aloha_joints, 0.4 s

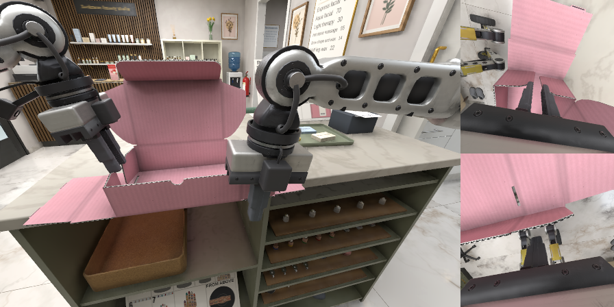R joints 116 41 -91 119 -64 89 -98, 336 -104 900, 1 10 -99, -5 -99 -10, 0. L joints 113 38 -88 88 -67 96 -37, 464 141 952, 4 -19 -98, 100 -1 5, 17. Torso joints 218. Base. Head -12 27. Camera 129 -19 1121, 87 -18 -45, -20 -98 0
[1.977, 0.664, -1.540, 1.543, -1.168, 1.670, -0.643, 0.16, 2.030, 0.717, -1.585, 2.082, -1.113, 1.548, -1.715, 0.00, 0.218, 0.000, 0.000, 0.000, -0.202, 0.468]

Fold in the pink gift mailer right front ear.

[1.963, 0.663, -1.549, 1.549, -1.174, 1.663, -0.643, 0.18, 2.021, 0.740, -1.586, 2.066, -1.120, 1.563, -1.759, 0.00, 0.217, 0.000, 0.000, 0.000, -0.202, 0.468]
